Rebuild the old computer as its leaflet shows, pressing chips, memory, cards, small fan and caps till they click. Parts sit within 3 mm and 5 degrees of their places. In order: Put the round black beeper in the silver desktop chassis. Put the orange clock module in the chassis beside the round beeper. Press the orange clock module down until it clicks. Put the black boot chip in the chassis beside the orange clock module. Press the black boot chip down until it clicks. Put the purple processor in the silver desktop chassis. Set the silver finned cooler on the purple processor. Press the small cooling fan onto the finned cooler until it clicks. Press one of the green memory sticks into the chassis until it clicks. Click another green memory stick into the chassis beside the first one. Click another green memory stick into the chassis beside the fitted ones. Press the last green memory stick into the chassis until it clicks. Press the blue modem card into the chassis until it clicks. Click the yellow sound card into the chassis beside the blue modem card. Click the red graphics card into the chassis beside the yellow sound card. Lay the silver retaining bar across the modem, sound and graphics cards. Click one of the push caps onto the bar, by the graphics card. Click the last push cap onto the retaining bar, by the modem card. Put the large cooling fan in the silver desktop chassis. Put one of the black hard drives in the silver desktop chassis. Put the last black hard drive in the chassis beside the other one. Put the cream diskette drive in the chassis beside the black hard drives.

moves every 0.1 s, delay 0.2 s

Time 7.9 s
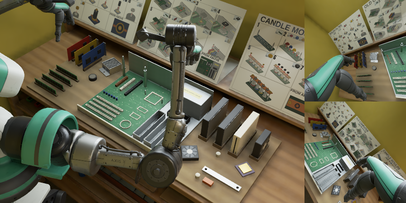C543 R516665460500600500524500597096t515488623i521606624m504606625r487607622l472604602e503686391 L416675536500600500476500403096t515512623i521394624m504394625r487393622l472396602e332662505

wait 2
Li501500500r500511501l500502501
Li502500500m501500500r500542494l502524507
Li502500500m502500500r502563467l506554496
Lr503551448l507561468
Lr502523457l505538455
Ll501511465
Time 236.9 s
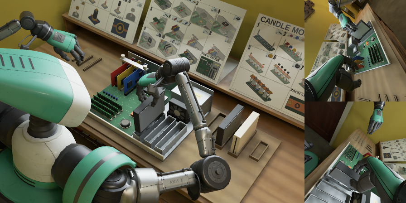C543 R493714481503600503420500561020t515530623i523565625m506565625r490542556l478542551e536707399 L421703530516592535404505528030t514476624i524431625m507430625r490460566l479461560e322686485

hold
R499498499
hold
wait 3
R500499499501499500500
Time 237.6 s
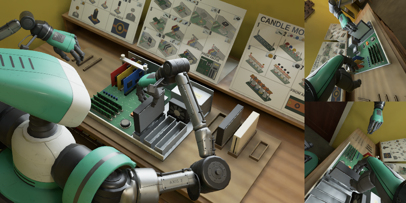C543 R493714481503600503420500561020t515530623i523565625m506565625r490542556l478542551e536707399 L421703530516592535404505528030t514476624i524431625m507430625r490460566l479461560e322686485

R499501499
R499503499501499500500
R499504499
R500504499
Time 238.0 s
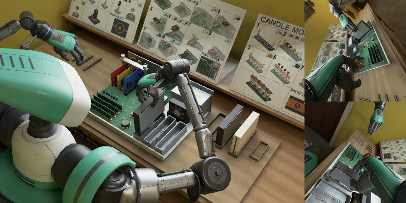C543 R493715481502600504420499560020t515530623i523565625m506565625r490542556l478542551e536708399 L421703530516592535404505528030t514476624i524431625m507430625r490460566l479461560e322686485

R500503498
R499502497
R498501498t501524491i499486495r500501500
R499502499499500501500
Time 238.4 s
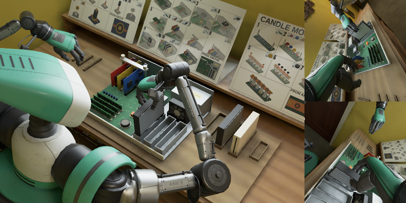C543 R493717481502600504420499560020t515530623i523565625m506565625r490542556l478542551e536709398 L421703530516592535404505528030t514476624i524431625m507430625r490460566l479461560e322686485

R500503501e500499499
R501504501499500501500e500499499
R501504501499500501500e500500499
R501505500498500501500
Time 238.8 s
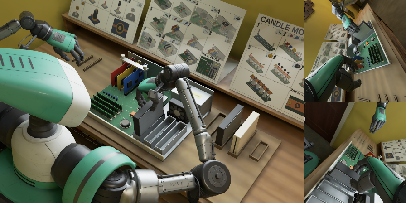C543 R493719481501600503420499560020t515530623i523565625m506565625r490543556l478542551e536710397 L421703530516592535404505528030t514476624i524431625m507430625r490460566l479461560e322686485

R500504501
R500504500
R500504500
R500504500500500501500
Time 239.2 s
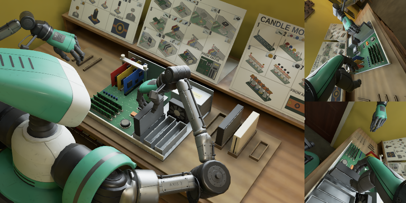C543 R493722481500600502420499560020t515530623i523565625m506565625r490543556l478542551e536710397 L421703530516592535404505528030t514476624i524431625m507430625r490460566l479461560e322686485

R500504500
R500504500
R500504500
R500504500499500500500
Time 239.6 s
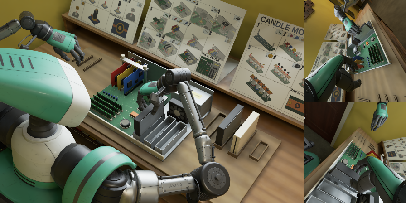C543 R493724481499600501420499560020t515530623i523565625m506565625r490543556l478542551e536711397 L421703530516592535404505528030t514476624i524431625m507430625r490460566l479461560e322686485

R500504500
R500503500
hold
R500501499
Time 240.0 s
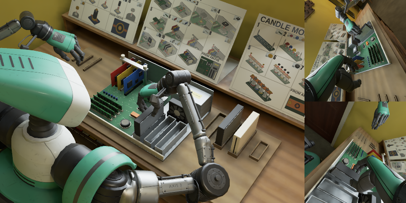C543 R493726481499600501420499560020t515529623i523565625m506565625r490543556l478542551e536712396 L421703530516592535404505528030t514476624i524431625m507430625r490460566l479461560e322686485

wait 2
Rt501515496i499491498m500492497
R500500499t500503500i500499500m500499500
R500499499t500499500i500501500m500501500
Rt500499500i500501500m500501500
Rt500498500i500502500m500502500
R500497500t500498500i500502500m500502500
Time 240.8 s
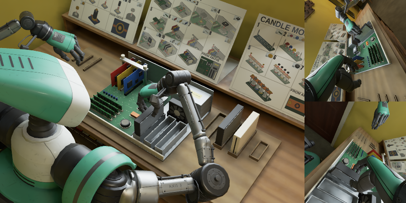C543 R493726481499600500420499560024t515528624i523567625m506567625r490543556l478542551e536712396 L421703530516592535404505528030t514476624i524431625m507430625r490460566l479461560e322686485

R500490500t500496500i500504500m500504500
R502481500i500503500m500502500
R509472499501500500500i500501500r500499502l500499501
R520466498502500500500r500498506l501498505
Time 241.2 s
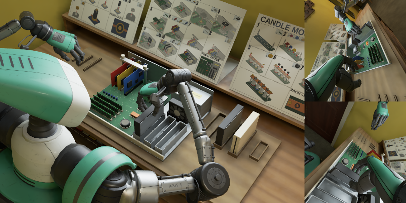C543 R493724481499600500420499560030t514525624i523570625m506570625r490543556l478542551e536712397 L421703529516592535404505528030t514476624i524431625m507430625r490460566l479461560e322686485

R534468496503501500500m500501500r500499505l501498507
R544475495504501500500t501498500i500502500m501502500r500497504
R551482495504501500500r500498504l500500503
R553486495504500500500l500500502
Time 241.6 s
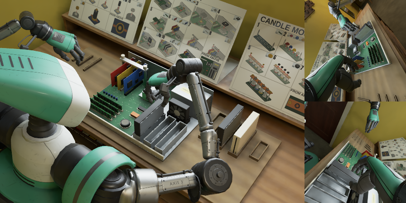C543 R501713481499600503420498560032t514523624i523570625m506570625r490541561l479540555e537707397 L421703530516592535404506528030t514476624i524431625m507430625r490460566l479461560e322686485

R553490495504500500500
R553493495504500500500r500501501e504491491
R554495496505501500500r500501501l501499501
R554497495505501499500r500501501
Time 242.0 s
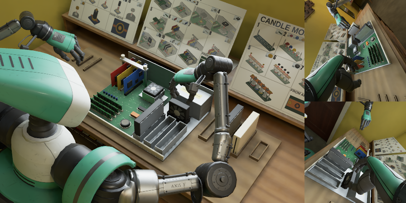C543 R524707479499600510421493560036t515522624i524572625m507572625r490539565l478540559e539704393 L421703530516592535404505528030t514476624i524431625m507430625r490460566l479461560e322686485

R554500495504501499500
R554502495504500499500r500500501
R553506496504500500500
R550512496504501500500
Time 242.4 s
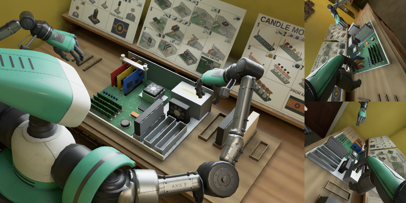C543 R547706478499599516421489561036t515522624i524572625m507572625r490540566l479539560e540701392 L421703529516592535404505528030t514476624i524431625m507430625r490460566l479461560e322686485

R539526497503501499500
R525537498502500499500
R512541500501500499500
R504537500
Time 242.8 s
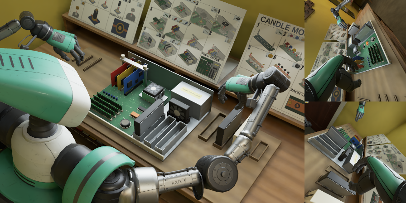C543 R564711477499598521422486561036t515522624i524572625m507572625r490540566l479539560e540698395 L421703530516592535404505528030t514476624i524431625m507430625r490460566l479461560e322686485

R500527500
R499518500
R499509500
R499504500
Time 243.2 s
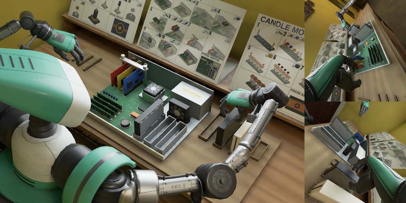C543 R567727477499598522422486561036t515522624i524572625m507572625r490540566l479539560e539705393 L421703530516592535404505528030t514476624i524431625m507430625r490460566l479461560e322686485

hold
R500500500
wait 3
Rt500504501i500494500m500495500
Rt500510501i500490500
Rt500509500i500495500m500495500
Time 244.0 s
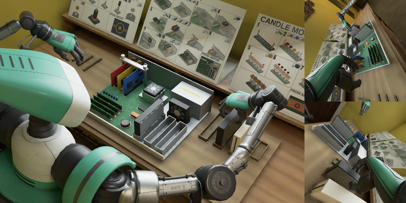C543 R567729477500598522422486561035t515522624i524572625m507572625r490540566l479539560e539706392 L421703530516592535404505528030t514476624i524431625m507430625r490460566l479461560e322686485

Ri500495500m500495500
Rt500505498i500497499m500498499
Rt501516495i499491497m499493497r500501498l500500498
Rt502526491i498487496m499489495r500500497l500500497
Rt503529489i498485495m499488495r500500497l501500497
R500494500r500500497l501501497e501495499
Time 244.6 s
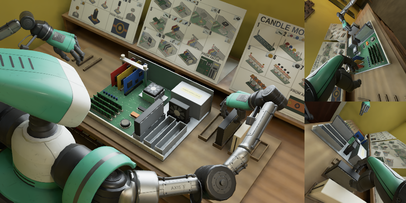C543 R567729477500598522422486561022t515528624i524565625m507566625r490540566l479539559e539706392 L421703530516592535404505528030t514476624i524431625m507430625r490460566l479461560e322686485

R500485500r500500497e501491500
R495473499r500500497l500500498e502489499
R485465498t503527490r500500497l500500498
R474462498501500499500
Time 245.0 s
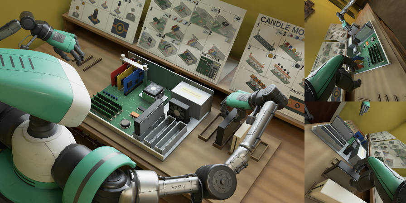C543 R567728477499598522422486561021t515530624i524565625m506565625r490540562l479540556e539705392 L421703530516592535404505528030t514476624i524431625m507430625r490460566l479461560e322686485

R463465498t503526491r500501497l500501498
R456470497
R453473497501500500500t503524491i498487496m500490496l500501498
R451476497t502524492r500501499
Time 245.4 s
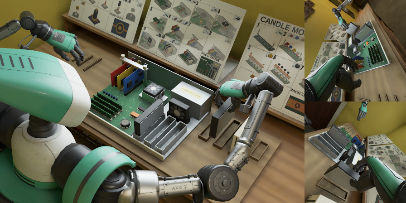C543 R560715476500597522422486561021t515529624i524565625m506565625r490540559l479540554e540703389 L421703530516592535404505528030t514476624i524431625m507430625r490460566l479461560e322686485

R450478497501500500500t502523492l500501499
R449481497501500500500m499491496r499501499e501499492
R449484498501500500500t502522492i498488496r499501499e501499494
R448487498501500500500e501499496
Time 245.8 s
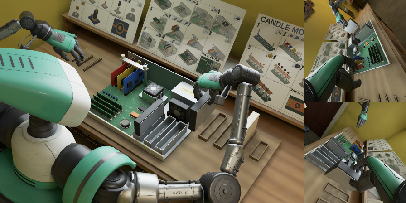C543 R538705475501597523421486560021t515529624i524564625m507565625r490541557l478541551e541704385 L421703530516592535404505528030t514476624i524431625m507430625r490460566l479461560e322686485

R447491498501500500500r500501499
R449498497t502523492i498487496
R453510497502499500500t502524491m500490496
R465522498
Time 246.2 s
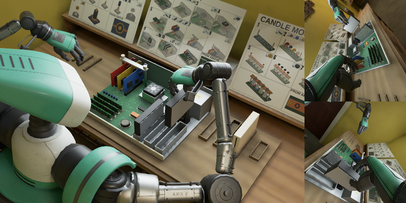C543 R517700474502597524421486560021t515529624i524564625m506565625r490542556l478542551e541704383 L421703530516592535404505528030t514476624i524431625m507430625r490460566l479461560e322686485

R482529499
R496528500
R501521500
R500511499
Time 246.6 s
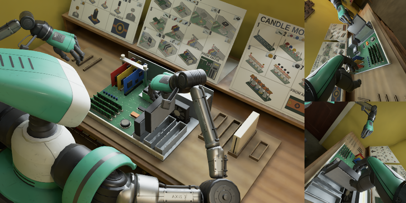C543 R503707473502597526421486560021t515529624i524565625m507565625r490543556l478542551e540708381 L421703530516592535404505528030t514476624i524431625m507430625r490460566l479461560e322686485

R500504499
hold
R500499500
hold
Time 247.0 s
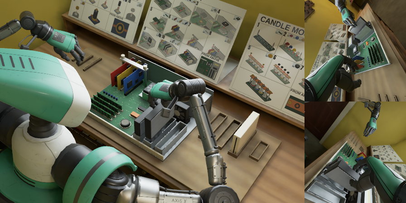C543 R503714473502597526421485559021t515529624i524565625m507565625r490543556l478542551e540711378 L421703530516592535404505528030t514476624i524431625m507430625r490460566l479461560e322686485

hold
hold
hold
hold
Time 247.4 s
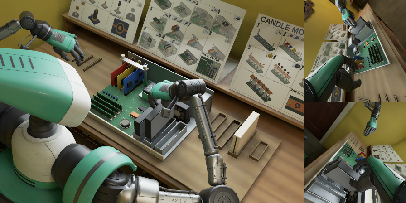C543 R503714473502597526421485560021t515529624i524565625m507565625r490543556l478542551e540711378 L421703530516592535404505528030t514476624i524431625m507430625r490460566l479461560e322686485

hold
R499499499500501498500
R498500499499502497500
R498502499
R499503499
R500504499
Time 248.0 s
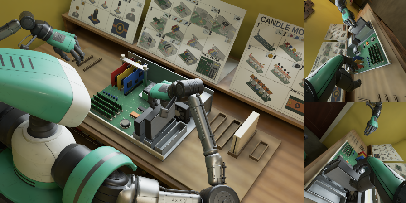C543 R503715473504597525422488561021t515529624i524565625m507565625r490543556l478542551e540710378 L421703530516592535404505528030t514476624i524431625m507430625r490460566l479461560e322686485

R500504499
R499503498
R498502497
R498502498500500500500
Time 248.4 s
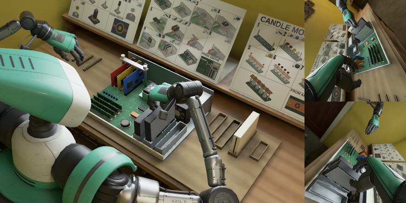C543 R503717473504597525422488561021t515529624i524565625m507565625r490543556l478542551e540711378 L421703530516592535404505528030t514476624i524431625m507430625r490460566l479461560e322686485

R499503499499500501500
R500504501
R501504501499500501500
R501504501499500501500
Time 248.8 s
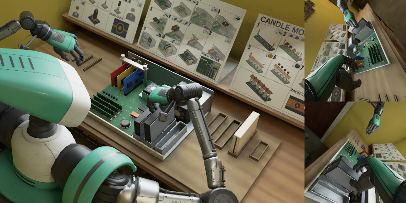C543 R503719473504597524422488561021t515529624i524565625m507565625r490543556l478542551e539712377 L421703530516592535404505528030t514476624i524431625m507430625r490460566l479461560e322686485

R501503501498500501500
R500503501
R500504500
R500505499
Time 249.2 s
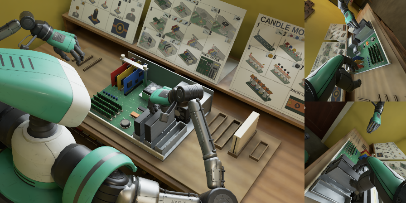C543 R503721473502598522422488561021t515529624i524565625m507565625r490543556l478542551e539713377 L421703530516592535404505528030t514476624i524431625m507430625r490460566l479461560e322686485

R500504499t503524492
R500503500500500501500
R500504500
R500504500
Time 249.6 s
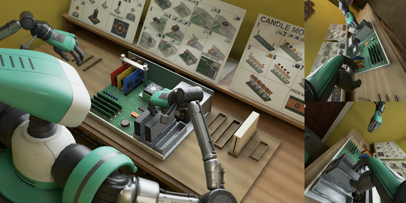C543 R503724473503598522422488561021t515529624i524565625m507565625r490543556l478542551e539713377 L421703530516592535404505528030t514476624i524431625m507430625r490460566l479461560e322686485

R500504500
R499504500t503522492m499491497
R499503499499500500500
R499501499
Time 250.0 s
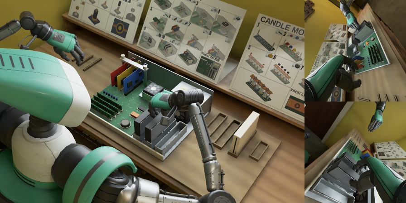C543 R503726474502598522422488561021t515529624i524564625m507565625r490543556l478542551e539714376 L421703530516592535404505528030t514476624i524431625m507430625r490460566l479461560e322686485

hold
R499500499500500500500
Rt503524492
hold
hold
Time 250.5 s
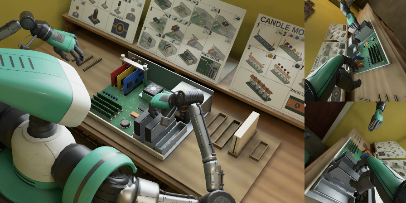C543 R503727473501598521422488562021t515529624i524564625m506565625r490543556l478542551e539715376 L421703530516592535404505528030t514476624i524431625m507430625r490460566l479461560e322686485

hold
hold
hold
hold
hold
hold
hold
R500500500
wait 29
Rt504523492i498487495
hold
hold
Rt504525491i498486495m499490496
Rt504526491
Rt504527490i498485495
Rm500489496
hold
hold
hold
hold
hold
R500499500t503522493i498487496m499491497
Rt501509498i499495499m500496499
Rt500499500i500501500m500501500
Rt500499500i500501500
R500499500t500499500i500502500m500502500
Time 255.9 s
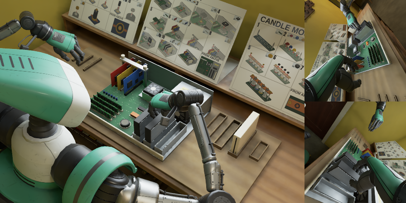C543 R503727473502598521422488562021t515529624i524564625m506565625r490543556l478542551e539715376 L421703529516592535404505528030t514476624i524431625m507430625r490460566l479461560e322686485

R500497500t500499500i500502500m500502500
R500490499t500496500i500504500m500505500r500500501
R502481499t500496500m500505500r500497503l500500503
R510472499r500498506l500499504
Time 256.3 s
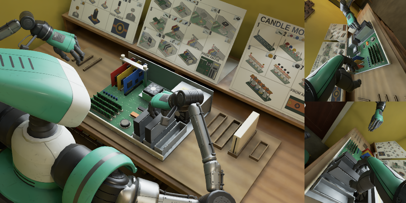C543 R503726473502598521422488562025t515527625i524567625m507567625r490543556l478542551e539714376 L421703529516592535404505528030t514476624i524431625m507430625r490460566l479461560e322686485

R521468498i500501500m500501500r500499504l501498506e504485504
R535471496m500499500r500500506
R546478495t500498500i500503500m500501500l500500502
R552485494500500501500t500497500i500504500m500503500r500500504l500500502
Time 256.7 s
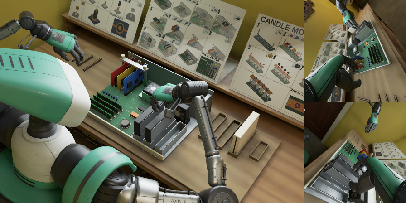C543 R506718473502598521422488561033t515523625i524570625m507572625r490540560l478541554e540711378 L421703530516592535404505528030t514476624i524431625m507430625r490460566l479461560e322686485

R554489495t500497500
R554492495
R554495495500499500500
R554497494l501499501
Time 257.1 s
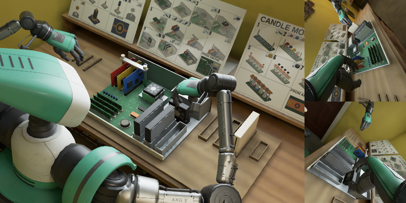C543 R527709471501598522422487562039t515520625i524574625m507574625r490540566l478540559e541707378 L421703529516592535404505528030t514476624i524431625m507430625r490460566l479461560e322686485

R554499495
R554500495
R555502495500500500500
R555505495
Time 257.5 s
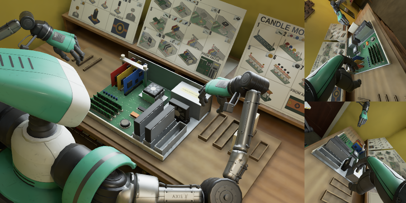C543 R549708470500598522422486561040t515519625i524574625m507574625r490540566l479539560e541704381 L421703529516592535404505528030t514476624i524431625m507430625r490460566l479461560e322686485

R552509496
R541520497
R529531497499500499500
R516538499
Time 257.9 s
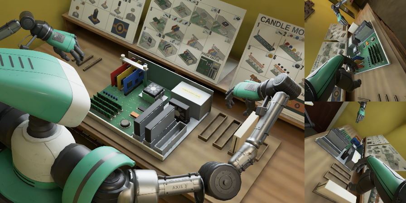C543 R571710468499597523422485561040t515519625i524574625m507575625r490540566l479539560e541698390 L421703529516592535404505528030t514476624i524431625m507430625r490460566l479461560e322686485

R506536500
R501527500
R500518499
R500509500e501502495
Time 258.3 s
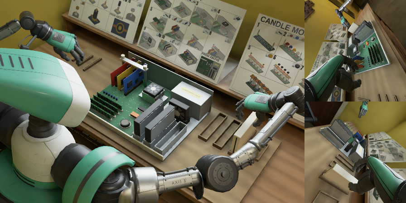C543 R579723467499598522422486561040t515519625i524574625m507575625r490540566l479539560e540699394 L421703530516592535404505528030t514476624i524431625m507430625r490460566l479461560e322686485

R499505500
R500501500
hold
hold
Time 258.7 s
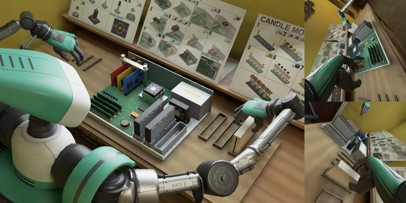C543 R579729467500598522422486561040t515519625i524574625m507575625r490540566l479539560e540701392 L421703529516592535404505528030t514476624i524431625m507430625r490460566l479461560e322686485

hold
Rt500506500i500494500m500494500
Rt500512500i500489500m500489500
Rt500503500i500497500m500497500
Rt501509498i499496499m500496499r500500499l500500499
Rt502518495i499492498m499492497r500500497l500500497
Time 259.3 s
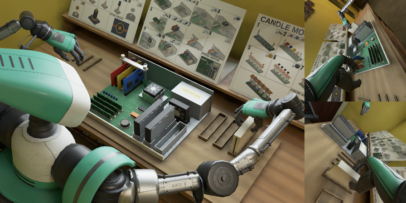C543 R579729467500598522422486561029t515525625i524569625m507569625r490540566l479539560e540701392 L421703530516592535404505528030t514476624i524431625m507430625r490460566l479461560e322686485

Rt503528490i498486496m499486495
Rt503527490i499487496r500500497l501500497
Ri498487496m499487495r500500497l501501497
R499494500
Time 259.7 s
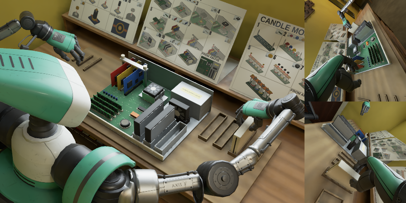C543 R579729467500598522422486561022t515529624i523566625m506566625r490540564l479539558e540701392 L421703530516592535404505528030t514476624i524431625m507430625r490460566l479461560e322686485

R499485500r500500497l500500498
R495474500i499487496m500487495r500500497l500500498
R486466499
R474464499501500500500
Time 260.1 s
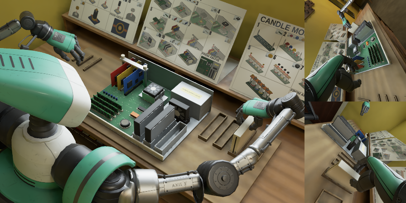C543 R579727467500598521422487561021t515530624i523565625m505566625r490540560l479540554e540700392 L421703530516592535404505528030t514476624i524431625m507430625r490460566l479461560e322686485

R462468499t502526490r500501498l500501498
R453475498501500499500
R449481498
R448485499501500500500r499501499l500501499
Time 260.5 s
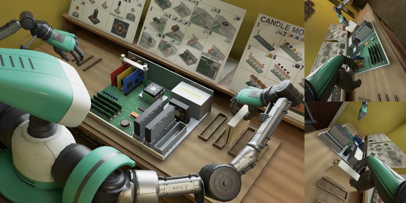C543 R570714467500597522422486561021t516530624i524565625m506565625r490540558l479540552e541700387 L421703530516592535404505528030t514476624i524431625m507430625r490460566l479461560e322686485

R447489499e500505479
R446493499502500500500
R446496499r500502499
R446500499
